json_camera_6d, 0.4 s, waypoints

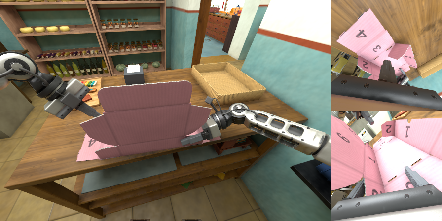R 67 88 477, -91 37 19, 5 -36 93, 96. L -236 17 425, 48 55 68, 54 -80 27, 0. Base. Head 0 43. Camera 426, 0 -73 -68
{"right": {"position": [0.067, 0.088, 0.477], "rotation": [-0.413, -0.858, -0.305, 0.049, -0.355, 0.934], "gripper": 0.096}, "left": {"position": [-0.236, 0.017, 0.425], "rotation": [-0.697, -0.237, 0.677, 0.535, -0.800, 0.272], "gripper": 0.000}, "base": [0.000, 0.000, 0.000], "head": [-0.001, 0.752]}

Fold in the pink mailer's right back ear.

{"right": {"position": [0.067, 0.092, 0.479], "rotation": [-0.420, -0.861, -0.287, 0.052, -0.338, 0.940], "gripper": 0.096}, "left": {"position": [-0.255, 0.091, 0.393], "rotation": [-0.346, -0.418, 0.840, 0.593, -0.791, -0.149], "gripper": 0.000}, "base": [0.000, 0.000, 0.000], "head": [-0.003, 0.750]}
